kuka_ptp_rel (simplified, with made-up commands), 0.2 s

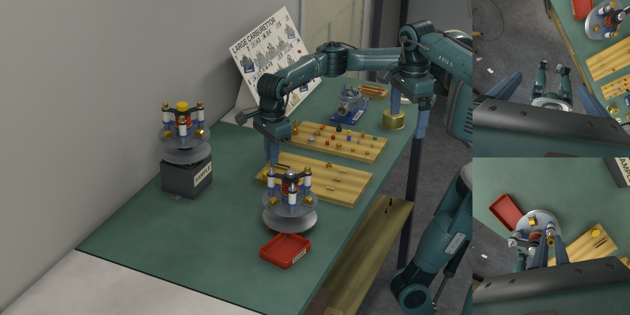R joints 90 23 -82 64 -94 97 -153, 581 -156 197, 0 -1 -100, 23 -97 1, 14. L joints 133 32 -95 107 130 -97 76, 340 93 393, 0 0 -100, 0 -100 0, 110. Torso joints 433. Base. Camera 1136 1393 1198, -24 -82 -52, -96 29 -2

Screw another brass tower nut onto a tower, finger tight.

R: PTP_REL {A1 -0.85, A2 0.30, A3 -0.30, A4 0.54, A5 -0.37, A6 -0.89, A7 0.20}
R: GRIP(8.0)
